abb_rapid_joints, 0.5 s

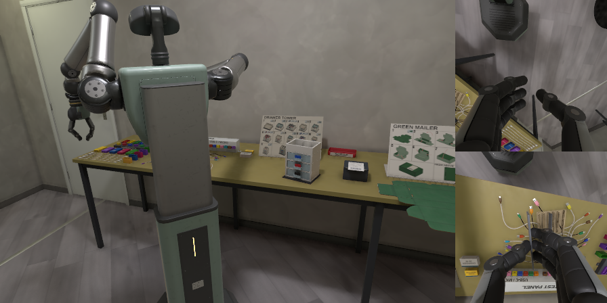R joints 110 44 -120 98 -65 12 85, 570 -258 242, 8 9 -99, 52 85 12, 0, tips 0 -8 144, 23 7 146, 0 7 146, -23 7 146. L joints 152 -16 146 133 30 26 80, 398 332 335, 0 1 -100, -1 100 1, 15, tips 0 17 144, 23 -15 146, 0 -16 146, -23 -15 146. Torso joints 836. Base. Camera -1026 209 659, 87 -37 -32, -41 -91 -4
T_ROB_R: MoveAbsJ [110.2,44.1,-120.4,98.2,-65.0,11.6,85.1], vmax, fine, tool0;
T_ROB_R: g_MoveTo 0.0;
T_ROB_R: Set_thumb [0.0,-7.7,144.0];
T_ROB_R: Set_index [23.0,6.8,145.7];
T_ROB_R: Set_middle [0.0,6.7,146.2];
T_ROB_R: Set_ring [-23.0,6.8,146.0];
T_ROB_L: MoveAbsJ [152.4,-15.8,146.4,133.1,30.4,26.2,79.9], vmax, fine, tool0;
T_ROB_L: g_MoveTo 15.4;
T_ROB_L: Set_thumb [0.0,17.5,144.4];
T_ROB_L: Set_index [23.0,-15.2,146.3];
T_ROB_L: Set_middle [0.0,-15.6,146.2];
T_ROB_L: Set_ring [-23.0,-15.3,146.3];
Set_torso [835.9];
Set_base [0.0,0.0,0.0];

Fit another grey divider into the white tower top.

T_ROB_R: MoveAbsJ [113.2,46.1,-120.2,100.8,-67.4,13.4,85.3], vmax, fine, tool0;
T_ROB_R: Set_thumb [0.0,16.6,128.8];
T_ROB_R: Set_index [23.0,-6.2,139.3];
T_ROB_R: Set_middle [0.0,-7.6,138.8];
T_ROB_R: Set_ring [-23.0,-6.3,139.3];
T_ROB_L: MoveAbsJ [152.2,-15.8,146.5,133.1,30.4,26.0,79.9], vmax, fine, tool0;
T_ROB_L: g_MoveTo 16.0;
T_ROB_L: Set_thumb [0.0,17.6,144.3];
T_ROB_L: Set_index [23.0,-15.3,146.3];
T_ROB_L: Set_middle [0.0,-15.7,146.1];
T_ROB_L: Set_ring [-23.0,-16.1,146.4];
Set_torso [837.1];
Set_base [-0.2,-0.2,0.0];
